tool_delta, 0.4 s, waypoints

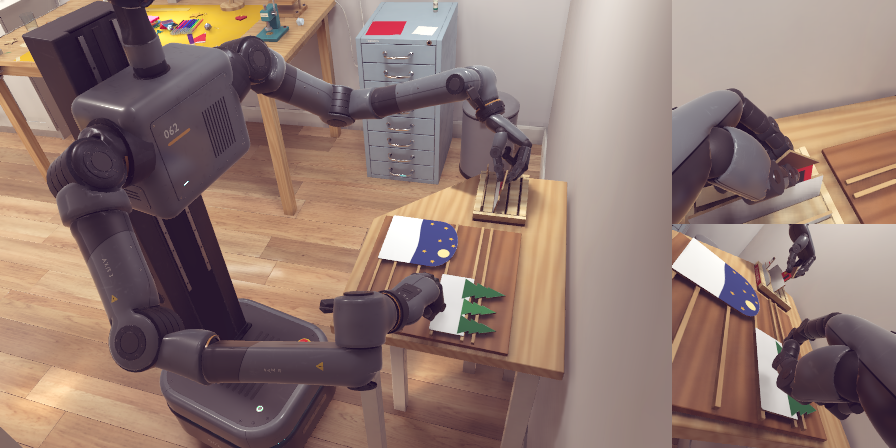R 75 746 593, 29 94 15, 60 -30 74, 0, tips 35 77 94, 30 110 120, 6 40 65, -13 37 59. L 294 716 937, -29 77 -57, -93 -9 35, 0, tips 17 -40 123, 24 -55 124, 6 -53 124, -13 -42 56. Base. Camera 805, -7 65 75, 99 11 0

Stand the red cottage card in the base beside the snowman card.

R501500500499500499500t502501501i500500500m500500500r500500500 L497512505517499513501t503477489i499511495m500511494r500500500 B500500500
